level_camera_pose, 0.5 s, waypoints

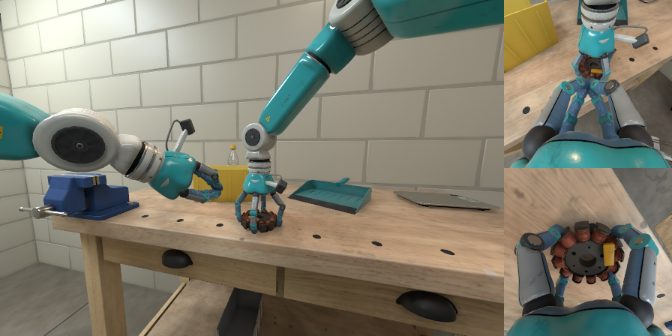R 19 188 426, 0 100 -1, -97 0 26, 89, tips 0 -52 123, 50 0 123, 0 51 123, -52 0 123. L -79 87 349, 60 46 65, 74 -63 -24, 2, tips 0 8 124, 7 0 124, 0 -7 124, -7 0 124. Camera 201, 0 12 99, 100 0 0
R505547356500600499403500526089t500500500i500500500m500500500r500500500 L480522337560546565574437476002t500500500i500500500m500500500r500500500

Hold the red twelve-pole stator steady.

R505543356499600499401500514074t500519498i470500495m500470495r530500496 L480522337560546565574437476000t500495498i494500496m500507496r506500496
